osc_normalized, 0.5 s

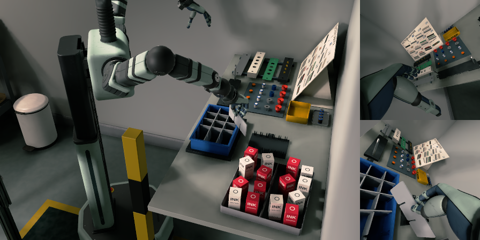R 525 -263 164, 3 8 -100, 91 41 6, 0, tips 14 34 105, 18 45 106, 3 42 105, -11 40 102. L 468 226 345, 0 0 -100, -100 0 0, 81, tips 13 10 103, 18 -89 104, 3 -89 105, -11 -90 102. Base. Camera 114 -1518 1076, 11 80 -58, 99 -16 -3

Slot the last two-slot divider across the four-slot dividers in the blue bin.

[-0.289, 0.028, -0.005, 0.047, 0.018, 0.578, 0.99, 0.000, 0.000, 0.000, 0.000, 0.000, 0.000, 0.000, 0.000, 0.000, 0.000, 0.000, 0.000, 0.000, -0.002, 0.001, 0.000, 0.000, 0.000, -1.00, 0.000, 0.000, 0.000, 0.000, 0.000, 0.000, 0.000, 0.000, 0.000, 0.000, 0.000, 0.000, 0.000, 0.000, 0.000]
